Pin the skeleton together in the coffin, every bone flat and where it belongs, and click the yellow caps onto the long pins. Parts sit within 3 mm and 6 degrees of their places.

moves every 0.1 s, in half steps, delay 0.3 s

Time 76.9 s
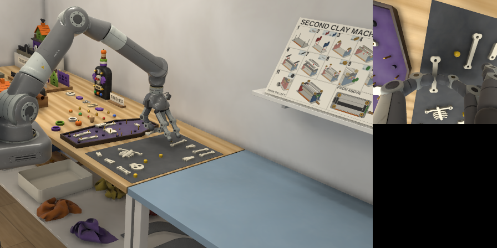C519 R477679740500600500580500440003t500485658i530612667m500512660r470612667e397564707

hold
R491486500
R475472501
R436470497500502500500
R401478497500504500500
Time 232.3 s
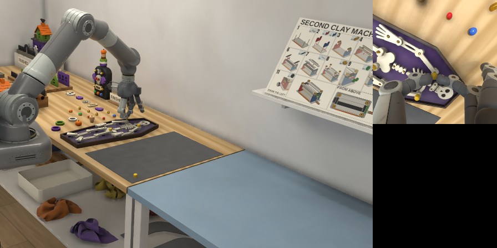C519 R442681783500600500529500596007t500483658i530610668m500513660r470615665e403565705

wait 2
R500502500
R502506501
R502508501
R500506500
R500504500
R500504500
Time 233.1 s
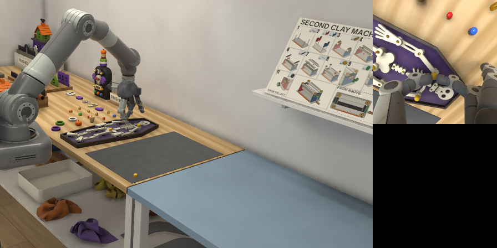C519 R442682783500600500529500596007t500483658i530610668m500513660r470615665e403566705

hold
hold
hold
Rt500501500m500499500r500501499
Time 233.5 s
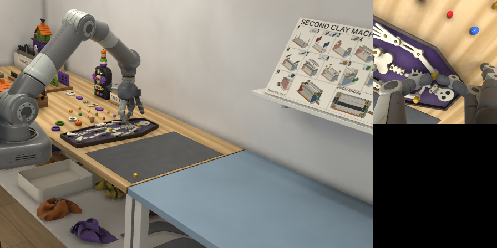C519 R442683783500600500529500596007t500483658i530610668m500513660r470615665e403566706

Rt500500501m500499500r500501500
Rt500498500m500502500
Rt500497500m500503500r500501499
Rr500501500
Rt500499500i500507495m500503500r500505496
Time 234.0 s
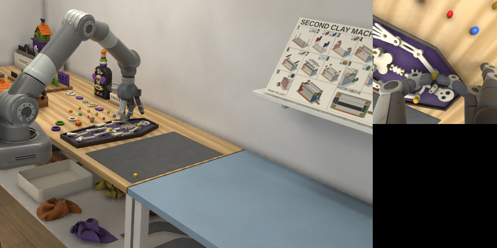C519 R442683783500600500529500596007t500483658i530610668m500513660r470614666e403566706

Ri500510493r500507495
Ri500511492
R500496500i500507494r500505495
R500490500i500504496r500505496
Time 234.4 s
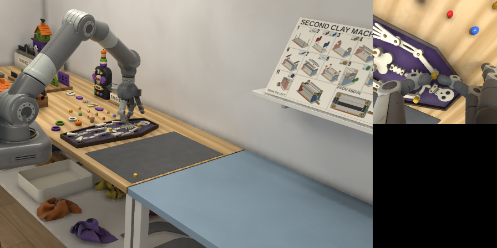C519 R442683783500600500529500596013t500480658i530614665m500516660r470617664e403566706

R500488500t500506500i500502498m500495500
R500492500
Rm500495500
Rt500504500m500495500
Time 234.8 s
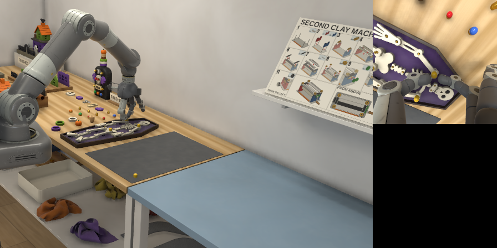C519 R442682783500600500529500596013t500480658i530620661m500517660r470624658e403566705

R498504499t500504500m500495500
R498506499t500504500m500495500
R500510500t500501499m500499499
R500514500t500501499i500502498m500496498r500499501
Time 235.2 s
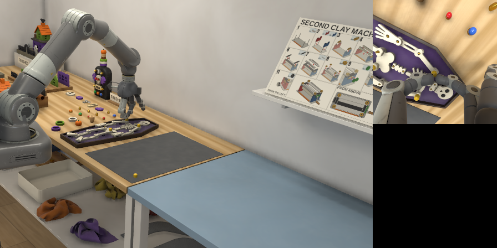C519 R442681783500600500529500596000t500487658i530622660m500510660r470625657e403566705

R501522498t500503498i500499501m500493497r500496504
R501528498t500504498i500494505m500492496r500492507
R501530498i500492506m500492497r500492507
R500532496t500503500i500491507r500492507
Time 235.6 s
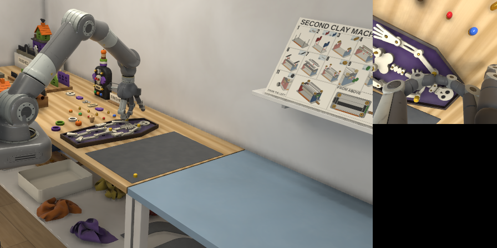C519 R442682783500600500529500596000t500489657i530621660m500509659r470624657e403566705

R500532496i500493505r500491506
Ri500493505r500493505
R500526496i500496502r500496503
R500516496i500497502
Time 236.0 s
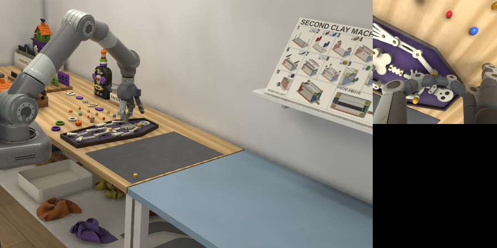C519 R442683783501600501529499596000t500489654i530613667m500508657r470615666e403566706

R500506496
R500498496i500496502
R500492496t500502501i500498501m500494499r500502499
R501492498t500498501i500507495m500500499r500505496
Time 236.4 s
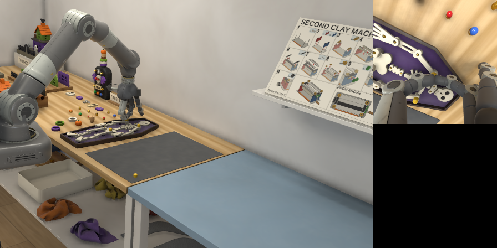C519 R442683783500600500529500596000t500490655i530607671m500508658r470608671e403566706

Rt500494501i500518487m500507501r500513490
R500502500t500492501i500518487m500509501r500513490
R500506500r500512491
R500508500i500505495r500505496
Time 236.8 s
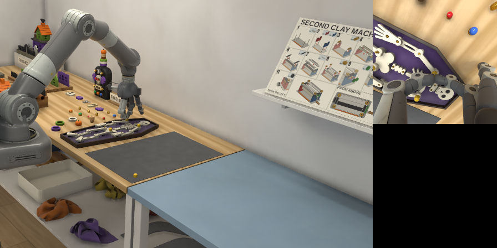C519 R442682783500600500529500596000t500488657i530609669m500509659r470609670e403566705

R500508500r500505495
R500506500i500504497r500504496
Ri500503497r500504496
R500502500i500504496r500503497
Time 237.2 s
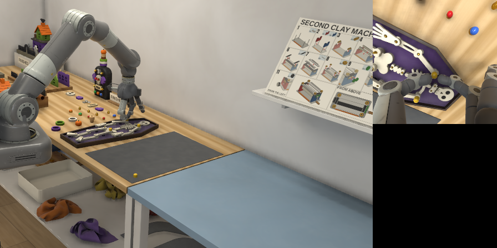C519 R442683783500600500529500596012t500481658i530621660m500517660r470621660e403566705

Rt500505500m500495500r500504496
Ri500501499
Rt500505500m500494500
Rt500500499m500498499
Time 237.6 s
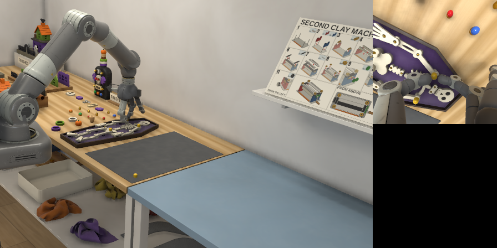C519 R442684783500600500529500596011t500481658i530624657m500516660r470620661e403566706

Rt500502498i500498502m500495497r500504497
Ri500494505m500494496r500501499
Rt500504498i500493506r500498501
R500496500i500492506r500496503
R500494500i500492506r500493505
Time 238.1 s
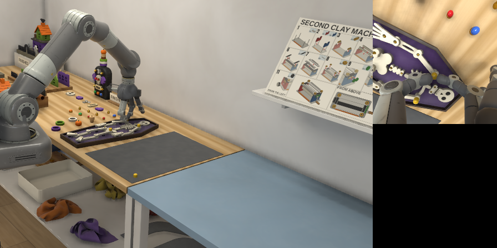C519 R442684783500600500529500596007t500483658i530624657m500514661r470620661e403566706

R500494500i500492506r500492506
Rt500504498i500492505m500493497r500492506
Rt500505497i500492505m500492496r500492505
Rt500506497i500492505r500493504
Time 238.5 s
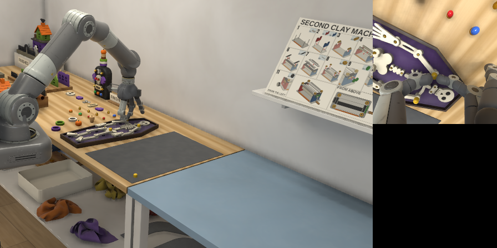C519 R442683783500600500529500596006t500483658i530614665m500513661r470615664e403566706

Ri500492505m500491495r500493504
Ri500492504r500492504
Rt500505497i500496502m500493496r500495503
R500498500t500502499i500502499m500498499r500501499
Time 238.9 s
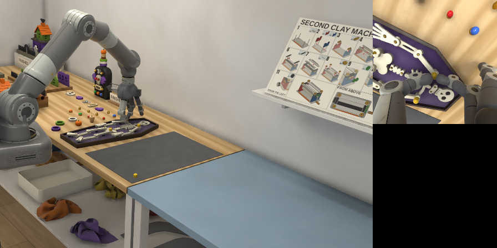C519 R442683783500600500529500596006t500483659i530604672m500513661r470606671e403566706

R500500500t500499500i500505497m500501500r500505497
Rt500498500m500503500
Rt500496500m500504500
Rt500495500m500505500
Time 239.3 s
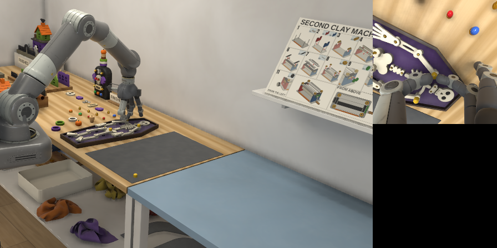C519 R442683783500600500529500596006t500483659i530601674m500513661r470602673e403566706

Rt500497499i500510494m500504499r500510494
Rt500499499i500513492r500513492
Ri500514491m500501499r500514491
Ri500512491r500510492
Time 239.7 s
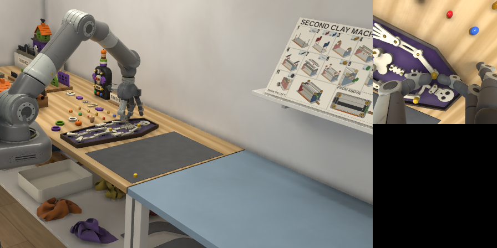C519 R442683783500600500529500596014t500479659i530604671m500517661r470605671e403566706

Ri500508493r500506494
R501496498r500505496
R501482498i500503497r500503497
R501462498
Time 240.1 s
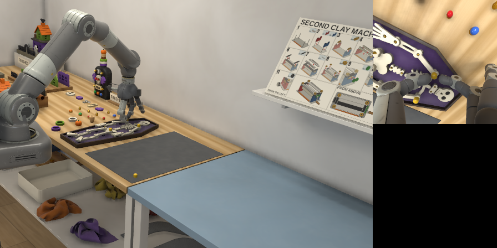C519 R442683783500600500529500596016t500479658i530619662m500519660r470620661e403566706

R502432492500498500500r500505496
R506408479500496500500r500505496
R515406452500490500500
R522422424499486502500r500503497
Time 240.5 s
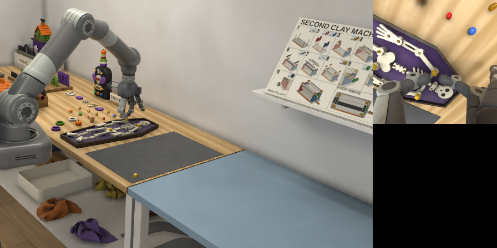C519 R442679783500600500529500596016t500479658i530624657m500519660r470619662e402565704

R531454402499482502500
R536484388497480501500
R536498382497480501500r500501499
R538500383500478500500
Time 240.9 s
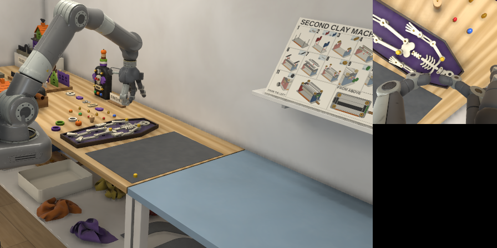C519 R446659770500600501521499598016t500479658i530624657m500519660r470624658e397553689

R536500382500478500500
R536500382497480501500
R537500385497480501500
R537500385497478501500
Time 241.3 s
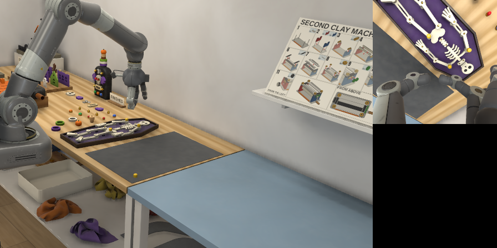C519 R454658744500600501504499600016t500479658i530624657m500519660r470624657e394546675

R536500382498478499500
R536500384498480499500
R536500384499480502500
R537502386499480502500
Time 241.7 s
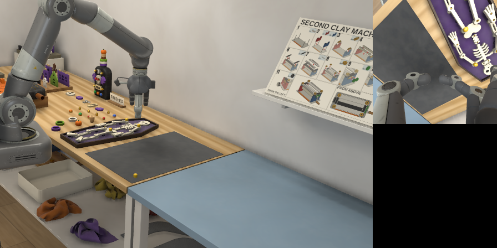C519 R463658718500600500487500599016t500479658i530624657m500519660r470624657e390543665

R534512396498482499500
R528520413498484499500
R518526446498490499500
R509528473498496499500
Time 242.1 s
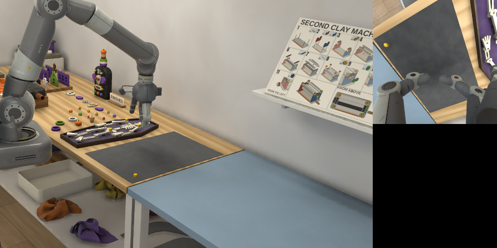C519 R471658692500600501472499596016t500479658i530624657m500519660r470625657e390542659

R502518492498498499500
R500508500
hold
hold
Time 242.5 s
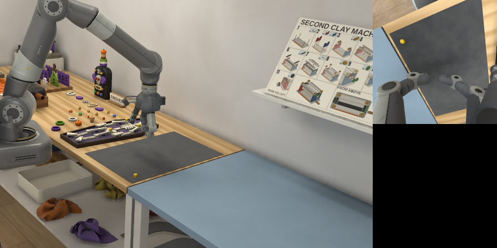C519 R474663682500600500466500594016t500479658i530624657m500519660r470625657e393543657

R500500500
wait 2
R497504487
R493508470
R487514445
